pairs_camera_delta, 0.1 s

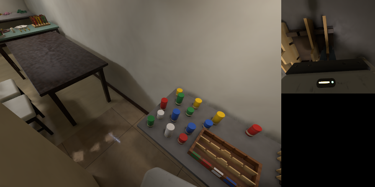R 783 473 582, 0 71 71, -66 53 -53, 5. Base. Camera 773, 0 -71 -71

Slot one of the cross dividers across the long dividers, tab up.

position x=-1 y=-15 z=-15 rotation rx=+0.0 ry=+0.1 rz=-0.1 grip=-5 | base forward=+0 left=+0 turn_left=+0.0
